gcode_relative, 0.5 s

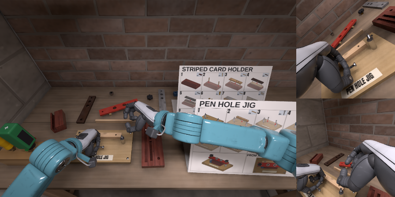R 396 82 1057, -5 74 -67, 94 26 21, 6, tips 17 32 105, 18 62 107, 6 44 73. L 371 208 917, 5 -9 -99, -100 -1 -5, 0, tips 18 -37 106, 20 -51 108, 6 -45 64. Base. Head 0 45. Camera 126 0 1442, 71 0 -70, 0 -100 0

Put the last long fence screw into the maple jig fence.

T1 G91 G1 X-2.3 Y40.3 Z-33.6 A1.6 B0.5 C-3.0 S7.5
T1 M100 (thumb) 0.0 -1.3 1.3
T1 M100 (index) 0.3 1.5 1.4
T1 M100 (middle) -0.3 -0.1 1.0
T2 G91 G1 X7.6 Y-7.3 Z18.4 A-19.0 B0.6 C4.3 S0.0
